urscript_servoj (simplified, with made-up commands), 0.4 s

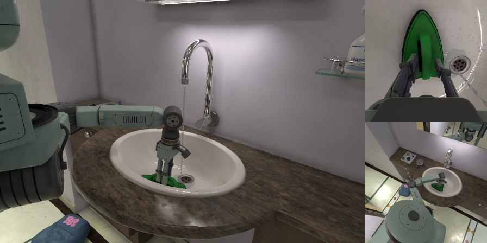R joints -64 86 92 111 96 95 31, 677 87 756, -4 9 -100, 98 20 -2, 40. Torso joints 616. Base. Camera 138 -419 1269, 73 58 -36, 63 -77 4
servoj([-1.1092, 1.4972, 1.6086, 1.9337, 1.6817, 1.6566, 0.5405])
rq_move(170)
set_torso([0.616])
set_base([0.000, 0.000, 0.0000])

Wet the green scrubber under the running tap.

servoj([-1.1136, 1.4796, 1.6367, 1.9300, 1.7084, 1.6339, 0.5387])
